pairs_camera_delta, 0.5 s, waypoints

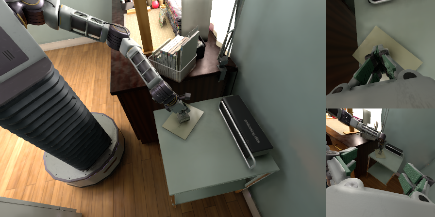R -432 138 381, 76 -33 56, 62 62 -48, 112. L 115 14 829, 52 36 77, 34 74 -58, 0. Camera 756, -8 -60 -80

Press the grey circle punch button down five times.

R: position x=+1 y=-1 z=+0 rotation rx=-0.1 ry=+0.0 rz=+0.0 | L: position x=-1 y=-6 z=-8
